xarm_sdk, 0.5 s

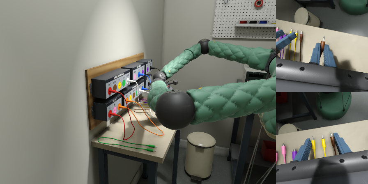R 643 -162 833, -58 -3 -82, -6 100 0, 60. L 646 -3 845, -27 -48 -83, -1 87 -50, 11. Base. Camera 422 1117 1321, 34 -89 -30, -93 -36 1
right.set_servo_cartesian([643.5, -161.5, 833.2, 179.9, -35.2, -176.5])
right.set_gripper_position(462)
left.set_servo_cartesian([646.3, -2.8, 845.0, -149.2, -13.9, 172.6])
left.set_gripper_position(84)
base.move(0.0, 0.0, 0.0)

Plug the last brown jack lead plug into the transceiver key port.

right.set_servo_cartesian([654.0, -131.4, 832.0, 179.8, -36.3, -176.4])
left.set_servo_cartesian([645.6, -2.5, 845.8, -148.9, -13.3, 172.4])
left.set_gripper_position(0)
base.move(0.0, 0.2, 0.1)
